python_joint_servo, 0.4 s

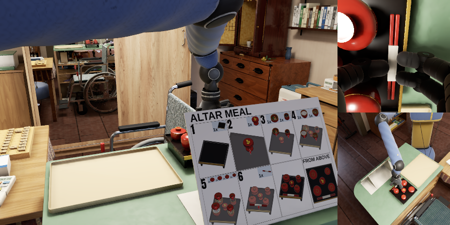R joints 97 25 -120 58 -72 18 -103, 977 -320 55, -3 -4 -100, -67 -74 5, 9, tips 0 -18 159, 15 13 160, -15 14 160. Torso joints 691. Base. Camera 117 -639 502, 83 46 -33, 48 -87 0
arm.servo_j([1.691, 0.435, -2.091, 1.021, -1.264, 0.315, -1.800])
arm.gripper.move(0.009)
arm.move_thumb(0.000, -0.018, 0.159)
arm.move_index(0.015, 0.013, 0.160)
arm.move_middle(-0.015, 0.014, 0.160)
torso.move(0.691)
base.move(0.000, 0.000, 0.000)

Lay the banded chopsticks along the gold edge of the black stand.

arm.gripper.move(0.019)
arm.move_thumb(0.000, -0.021, 0.158)
arm.move_index(0.015, 0.020, 0.160)
arm.move_middle(-0.015, 0.019, 0.160)
